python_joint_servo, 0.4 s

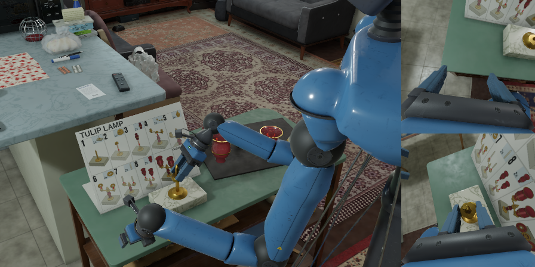R joints -17 17 93 24 -80 143, 589 44 849, 34 51 -79, 83 -56 0, 36. L joints 25 5 106 27 -88 133, 533 327 819, 51 -27 -82, -45 -89 2, 94. Torso joints 618. Base. Camera -124 999 1783, 46 -71 -54, -84 -55 0
right.servo_j([-0.294, 0.303, 1.616, 0.421, -1.389, 2.495])
right.gripper.move(0.036)
left.servo_j([0.434, 0.084, 1.856, 0.467, -1.542, 2.324])
left.gripper.move(0.094)
torso.move(0.618)
base.move(0.000, 0.000, 0.000)

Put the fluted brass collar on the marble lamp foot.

right.servo_j([-0.297, 0.279, 1.496, 0.434, -1.255, 2.436])
right.gripper.move(0.000)
